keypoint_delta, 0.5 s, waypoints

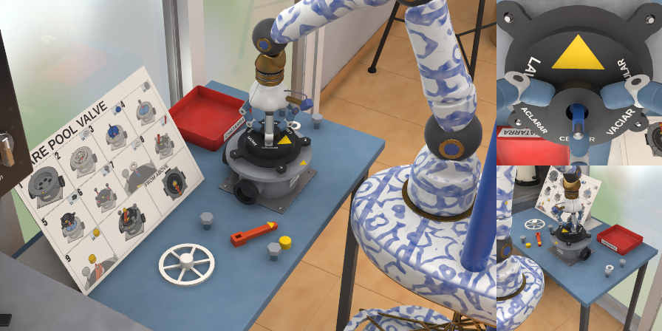R 44 1060 1362, 0 100 1, -87 0 -49, 38, tips 0 -30 133, 23 14 132, -22 12 132. Base. Camera 1195, 0 64 76, 100 0 0

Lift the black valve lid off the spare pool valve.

R502424501486500492513500507t500510495i487492492m512493493 B500500500
